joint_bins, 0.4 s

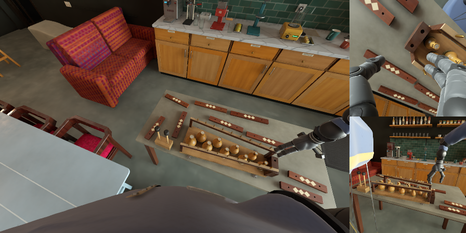R joints 86 94 -113 117 -65 -11 8, 437 -645 183, 2 2 -100, -22 97 2, 98, tips 0 -66 177, 15 54 178, -15 55 178. Torso joints 888. Base. Camera 125 -7 933, 58 4 -82, 5 -100 -1

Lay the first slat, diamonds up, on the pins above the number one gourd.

127 123 136 106 122 140 57 114 128 138 128 128 120 121 128 119 119 128 128 128 128
